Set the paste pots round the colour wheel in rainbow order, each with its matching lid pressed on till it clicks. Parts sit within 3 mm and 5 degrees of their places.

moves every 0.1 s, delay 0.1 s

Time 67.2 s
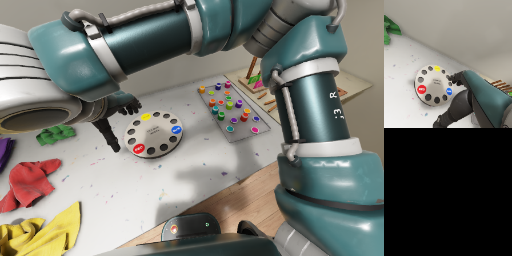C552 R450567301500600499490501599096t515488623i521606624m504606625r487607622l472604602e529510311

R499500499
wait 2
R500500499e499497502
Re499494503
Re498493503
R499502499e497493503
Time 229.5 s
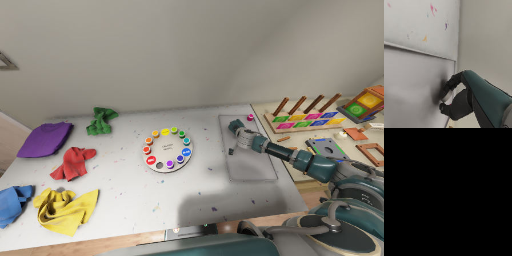C552 R567658366557571543440500580038t515521624i523570624m506578626r490543556l478541552e606590271

Ri500515501r500498507l501498506
Ri500510500
Rt500498500i500501500r500501503l500500503
Ri500496500r500500502l500500502
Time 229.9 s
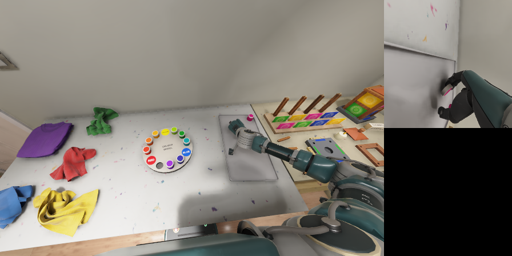C552 R567658366557571543440500580054t515515624i523585625m506583626r490541563l479539557e606590271

Rm500498500r500500502l500500502
Rm500497500r500499503
Rr500499501
Rr500499501
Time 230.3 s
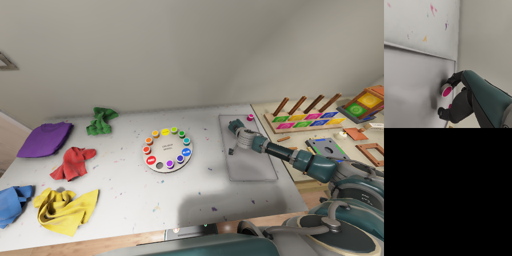C552 R567658366557571543440500580052t515514624i523581625m506580626r490541566l478539559e606590271

R500497499500501501500
R500492499499501502500
R500488499496501506500
R500487500492501511500e507481504
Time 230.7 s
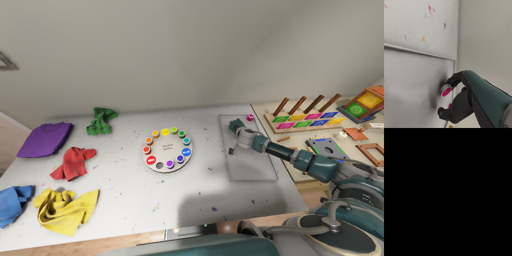C552 R567657366555573541441500580051t515514624i523580625m506580626r490540566l478539559e607587271

R501487501490502514500
R502487501490503515500
R501488500490503516500
R500487500489502516500
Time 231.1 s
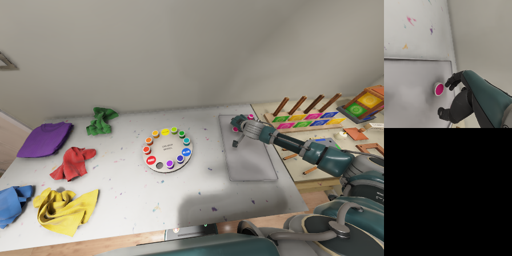C552 R567652366540587528443499582051t515514624i523580625m506580626r490540566l478539559e609579272

R500488500489502516500
R500488500489503517500
R500489500489503517500
R499489500490502516500
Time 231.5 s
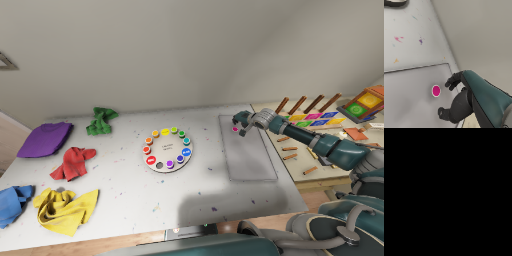C552 R567648366518598512447499585051t515514624i523580625m506580626r490540566l478539559e611575272

R498490499491502513500
R498492499493502510500
R498496499496501506500
R498498499
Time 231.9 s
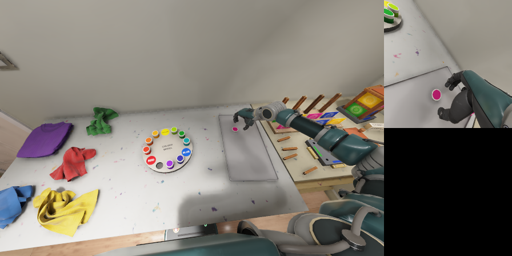C552 R566644366501600501449500586051t515514624i523580625m506580626r490540566l478539559e610574273

hold
R499499498500500500500
R499500498
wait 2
R497505501
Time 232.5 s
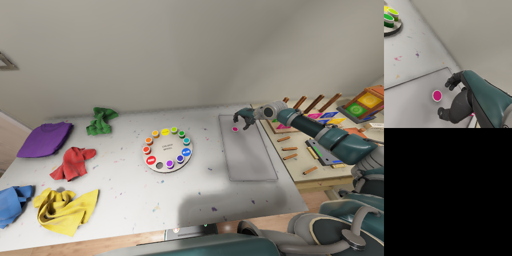C552 R566644366500600500449500586051t515514624i523580625m506580626r490540566l478539559e610574273

R496511504
R494519506
R493523507
R495522505
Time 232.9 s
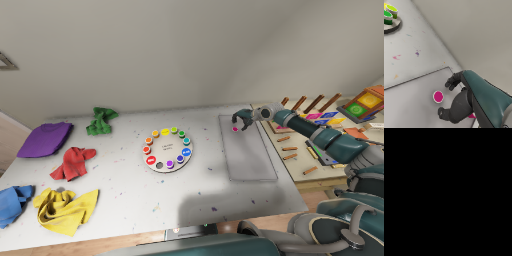C552 R564650368500600500449500586051t515514624i523580625m506580626r490540566l478539559e607578277

R498518502
R499514499
R499510498
R499505499
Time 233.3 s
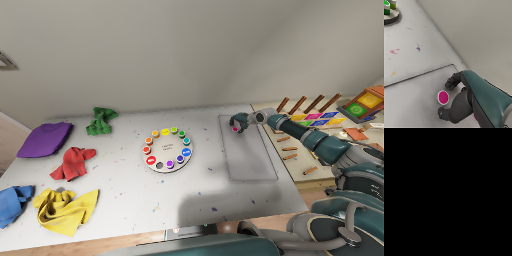C552 R563659369500600500449500586051t515514624i523580625m506580626r490540566l478539559e606581278

hold
R498499499
hold
Rt500502500i500497500m500497500
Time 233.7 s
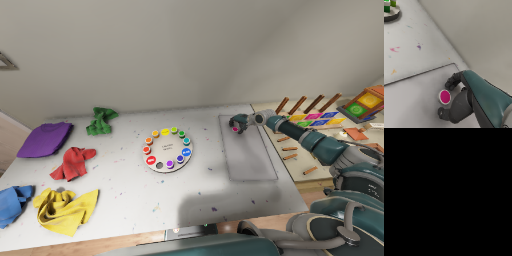C552 R563659370500600500449500586051t515514624i523580625m506580626r490540566l478539559e605581278

R499500499t500508500i500492500m500491500
R499501499t500512500i500488500m500488500
R499501499i500490500m500494500
Rt500503500i500495500m500496500
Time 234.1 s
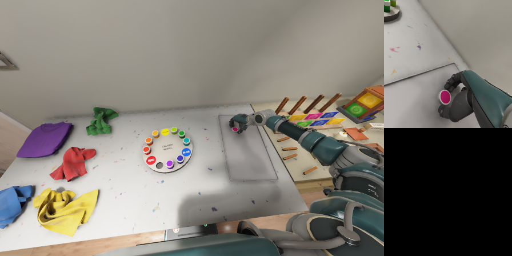C552 R563660370500600500449500586034t515522624i523571625m506570626r490540566l478539559e605582278

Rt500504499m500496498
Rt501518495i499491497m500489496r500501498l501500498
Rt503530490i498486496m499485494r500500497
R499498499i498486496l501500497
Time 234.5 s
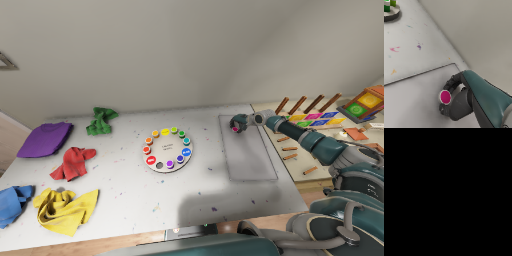C552 R563660370500600500449500586029t515524624i523569625m506568625r490540564l479540558e605582278

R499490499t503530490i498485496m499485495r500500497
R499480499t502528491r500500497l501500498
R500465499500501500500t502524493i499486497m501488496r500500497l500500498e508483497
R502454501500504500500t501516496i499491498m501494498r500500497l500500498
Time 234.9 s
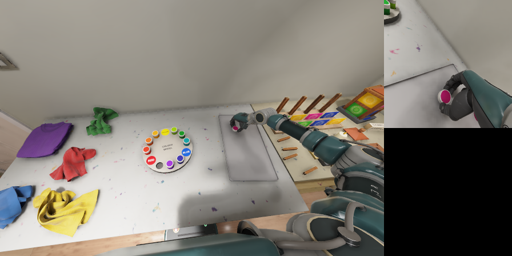C552 R563654370500600500449500586028t516525624i523569625m505566625r490540561l479540556e607578277

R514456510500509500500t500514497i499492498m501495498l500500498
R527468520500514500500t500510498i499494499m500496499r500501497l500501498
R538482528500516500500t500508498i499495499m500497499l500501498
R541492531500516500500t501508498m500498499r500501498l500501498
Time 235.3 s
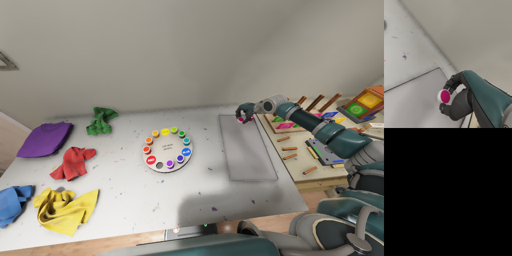C552 R574638378500600500466500594029t515523624i524569626m506567625r490541558l478540553e608573278

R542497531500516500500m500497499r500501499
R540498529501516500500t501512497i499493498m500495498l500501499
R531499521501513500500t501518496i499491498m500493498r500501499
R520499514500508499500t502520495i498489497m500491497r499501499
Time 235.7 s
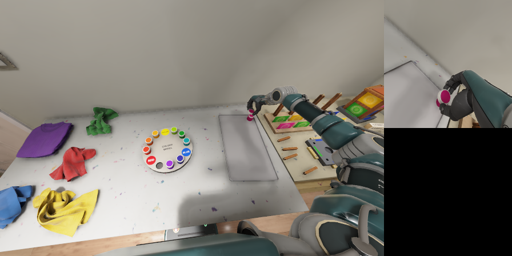C552 R589637389499600500485500599029t515524624i524569625m506567625r490541557l478541551e603575284

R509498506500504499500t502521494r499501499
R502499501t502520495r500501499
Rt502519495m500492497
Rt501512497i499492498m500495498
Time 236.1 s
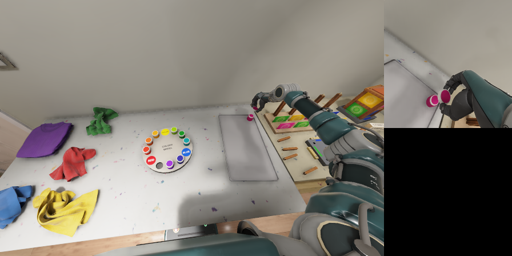C552 R593637392500600500490500600028t515524624i524569625m506567625r490542556l478542551e602575286

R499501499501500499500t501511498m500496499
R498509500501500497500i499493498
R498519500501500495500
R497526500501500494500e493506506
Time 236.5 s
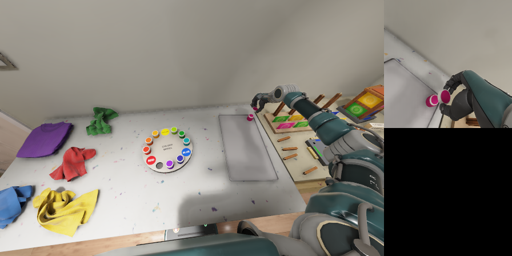C552 R593642392504600500490500600029t515523624i524569625m506567625r490543556l478542551e601577287

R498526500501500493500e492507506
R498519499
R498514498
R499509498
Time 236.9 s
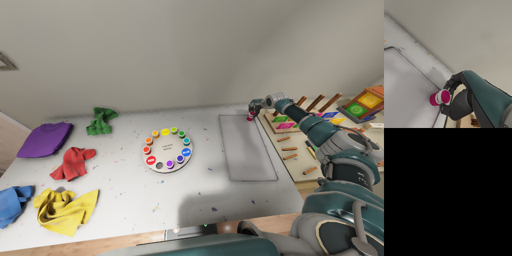C552 R593650392510600501490500600029t515523624i524569625m506567625r490543556l478542551e599580288

R499507499
R499503499
hold
Rt502514497i499493499m501495499
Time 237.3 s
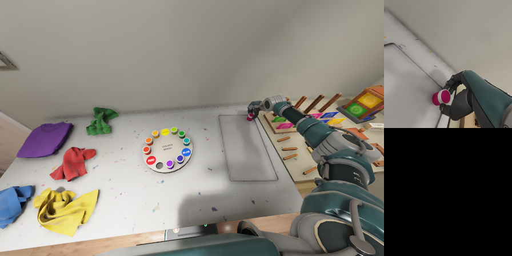C552 R593653392510600501490499600029t515523624i524569625m506566625r490543556l478542551e598581289

Rt502516496i499492498m500494498
Rt502513497i499493498m500495498
R499499498t500504499i500498499m500498499
Rt500499500i500501500m500501500
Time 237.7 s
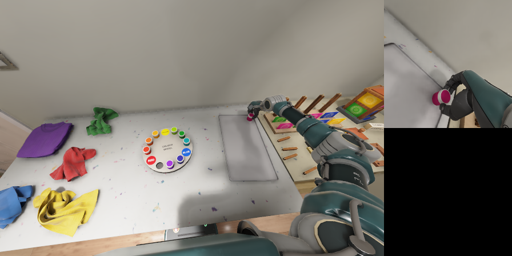C552 R593653392510600501490500600029t515523624i524569625m506566625r490543556l478542551e598581289

R499500498500500501500t500498500i500501500m500502500
R499502498499500503500t500498500i500502500m500502500
R499505498499500506500t500498500i500502500m500503500
R499507498499500508500t500495500i500506500m500508500r500499502l500499501
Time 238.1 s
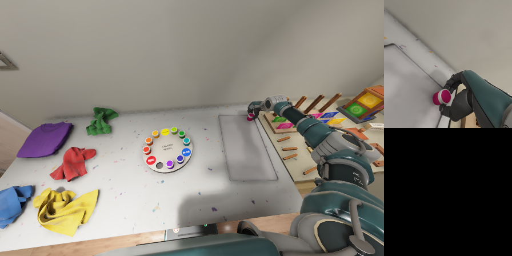C552 R593654392505600500490500600034t515521624i524571625m506569625r490543556l478542551e598581289

R500504498t500496500i500504500r500497503
R499500499500500502500i500503500r500498506l501498505
Rr500499504l501499503
Rr500500503l501499506
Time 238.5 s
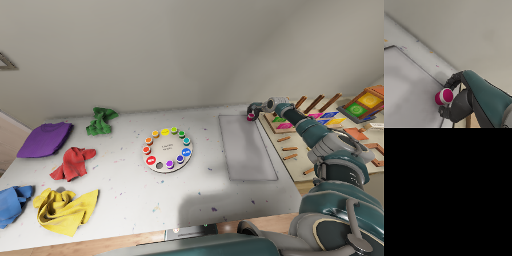C552 R593655392500600500490500600043t515517624i524575625m506576625r490540561l478540555e597582289

Rr500501504
Rr500500504l500500504
R499499498t500506500i500495500m500495500r500500504l500500502
R498500497t500510500i500491500m500490500
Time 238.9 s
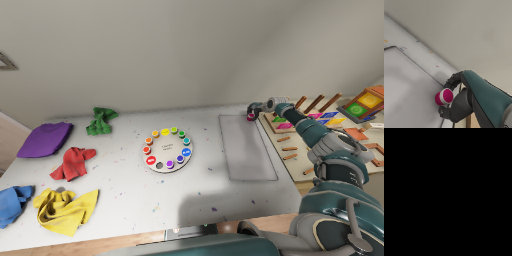C552 R593655392500600500490500600042t515518624i524575625m506575625r490540565l479539559e597582289

R498501497t501509499i499497500m500497499r499500500l500500499
Rt500499500m501500500r499500500l501500500
Rt501505499i499497499m500497499
Rt502519495i499489498m500489497r500500498l500500498
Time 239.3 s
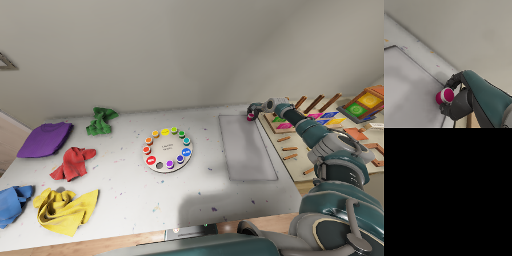C552 R593656392500600500490500600032t515524624i523571625m506570625r490540566l479539559e597583289

R499494498t503533488i498482495m499483494r500500497l500500497
R499485498t504535486i498482495m499483494
R499471498i498481495r500500497l501501498
R499456498500499500500r500500497l501501498
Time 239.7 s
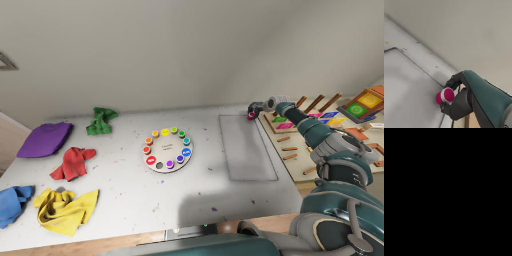C552 R593650391500600500490500600027t515527623i523569625m505568625r490540563l479540556e599580287

R489452493500497500500t503532488i498482495l501501498
R474459485500495500500t503529490i498484495m500486495r500501497l500500498
R461474477500494500500t502525492i498486496m501488496l500500498e514486486
R454488472500493500500t502520494i499489497m501490497r500501497l500500498
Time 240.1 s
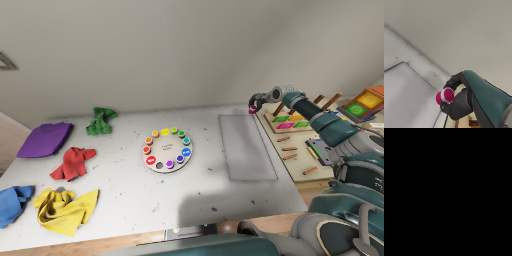C552 R583634387500600500484500599027t515526624i524569625m506568625r490541559l479540554e605573282

R450499470500493500500t501517495i499491497m500492497r500501497l500501498
R449503470500493500500t501514497i499492498m500493498l500501498
R450502471500493500500r500501498
R450501471499493500500t502518495i498490498m500492497r500501499
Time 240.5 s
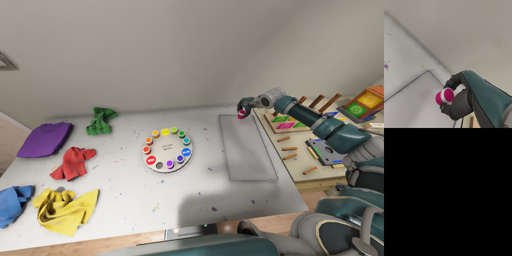C552 R563634374501600501474499597028t515525624i524568625m506568625r490542556l478541551e608573278

R450502470499493501500t502521494m500491497r500502499
R449502470500493501500t502522493i498488497m499489496
R450502470500493500500t502522494e496504505
R450502471500493500500
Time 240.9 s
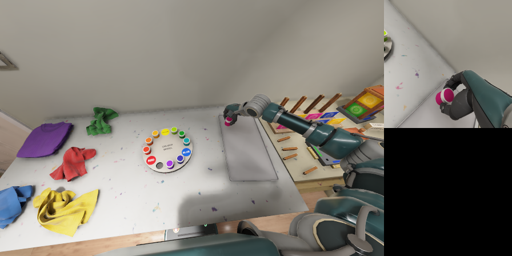C552 R542635362500600500464500593027t515525624i524568625m506567625r490543556l478541551e607575279

R450502471500493500500
R450503470499492500500
R450502470499492500500t502520494m501490497
R450502471500493500500
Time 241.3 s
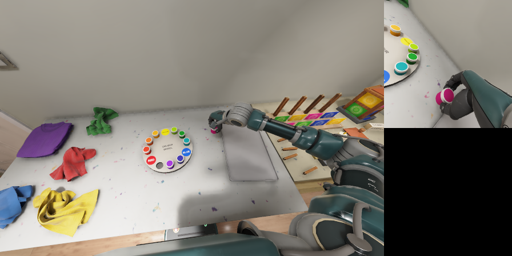C552 R521636350500600500454500589027t515525624i523568625m506567625r490543556l478541551e602580284

R450502471500493500500
R450502470500493500500t501519495i499489498m499491497e478514518
R450501470500493500500
R450501471500493500500t502518496i499490498
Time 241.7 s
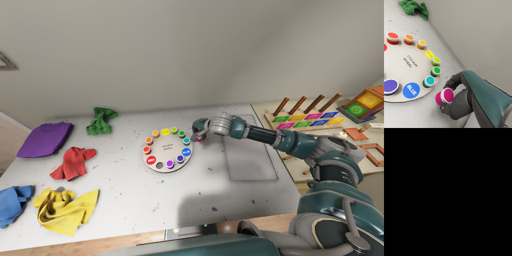C552 R500636338500600500446500584027t514525624i524568626m506568625r490543556l478541551e593587292

R450503470500493500500t502516496
R450503470500493500500t502515496i498491497m500493497
R450502470500493500500t502513497i498492498m501494498
R450502471500493500500t501512497i499493498e459514517
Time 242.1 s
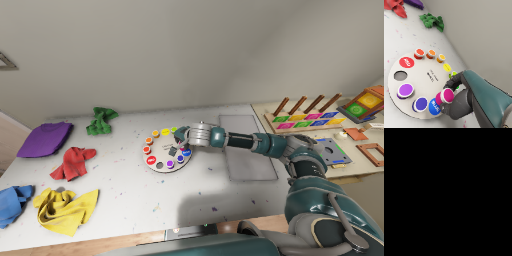C552 R479637326500600500437500578028t515525624i523568626m506567625r490543556l478541551e578596299

R450502471500493500500t501514497
R451502471500493500500t501515496i499492498
R458501474500494500500
R470500482500496500500
